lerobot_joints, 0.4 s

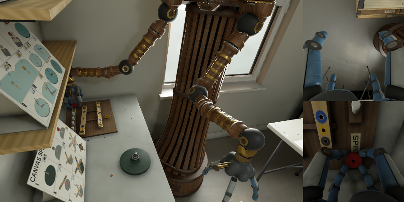R joints 43 31 18 58 -9 -88 29, 496 -776 31, 0 0 -100, 6 -100 0, 56, tips 0 -38 178, 37 0 179, 0 38 179, -37 0 179. L joints -38 35 80 98 -35 -102 41, 603 406 138, 0 0 -100, 0 -100 0, 195, tips 0 110 179, 110 0 179, 0 -110 179, -110 0 179. Torso joints 555. Base. Camera 1212 302 869, -74 -40 -55, -51 85 7
{"right_j1.pos": 42.9, "right_j2.pos": 31.4, "right_j3.pos": 17.6, "right_j4.pos": 57.8, "right_j5.pos": -8.8, "right_j6.pos": -88.0, "right_j7.pos": 29.0, "right_grip.pos": 29, "right_thumb_x.pos": 0.0, "right_thumb_y.pos": -38.0, "right_thumb_z.pos": 178.5, "right_index_x.pos": 37.5, "right_index_y.pos": 0.0, "right_index_z.pos": 179.0, "right_middle_x.pos": 0.2, "right_middle_y.pos": 37.7, "right_middle_z.pos": 178.7, "right_ring_x.pos": -36.9, "right_ring_y.pos": -0.4, "right_ring_z.pos": 179.2, "left_j1.pos": -37.7, "left_j2.pos": 34.6, "left_j3.pos": 80.1, "left_j4.pos": 97.9, "left_j5.pos": -34.9, "left_j6.pos": -102.0, "left_j7.pos": 41.3, "left_grip.pos": 100, "left_thumb_x.pos": 0.0, "left_thumb_y.pos": 109.7, "left_thumb_z.pos": 178.9, "left_index_x.pos": 109.8, "left_index_y.pos": 0.0, "left_index_z.pos": 178.8, "left_middle_x.pos": 0.0, "left_middle_y.pos": -109.8, "left_middle_z.pos": 178.8, "left_ring_x.pos": -109.8, "left_ring_y.pos": 0.0, "left_ring_z.pos": 178.8, "t1.pos": 555.4, "forward.pos": 0.0, "left.pos": 0.0, "turn_left.pos": 0.0}

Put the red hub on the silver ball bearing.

{"right_j1.pos": 42.8, "right_j2.pos": 31.4, "right_j3.pos": 17.6, "right_j4.pos": 57.7, "right_j5.pos": -8.9, "right_j6.pos": -87.9, "right_j7.pos": 29.3, "right_grip.pos": 17, "right_thumb_x.pos": 0.0, "right_thumb_y.pos": -33.2, "right_thumb_z.pos": 177.9, "right_index_x.pos": 31.0, "right_index_y.pos": 0.0, "right_index_z.pos": 177.4, "right_middle_x.pos": 0.2, "right_middle_y.pos": 31.2, "right_middle_z.pos": 178.8, "right_ring_x.pos": -29.9, "right_ring_y.pos": -0.2, "right_ring_z.pos": 177.8, "left_j1.pos": -37.7, "left_j2.pos": 34.6, "left_j3.pos": 80.1, "left_j4.pos": 97.9, "left_j5.pos": -34.9, "left_j6.pos": -102.0, "left_j7.pos": 41.3, "left_grip.pos": 100, "left_thumb_x.pos": 0.0, "left_thumb_y.pos": 109.7, "left_thumb_z.pos": 178.9, "left_index_x.pos": 109.8, "left_index_y.pos": 0.0, "left_index_z.pos": 178.8, "left_middle_x.pos": 0.0, "left_middle_y.pos": -109.8, "left_middle_z.pos": 178.8, "left_ring_x.pos": -109.8, "left_ring_y.pos": 0.0, "left_ring_z.pos": 178.8, "t1.pos": 555.4, "forward.pos": 0.1, "left.pos": -0.1, "turn_left.pos": 0.0}
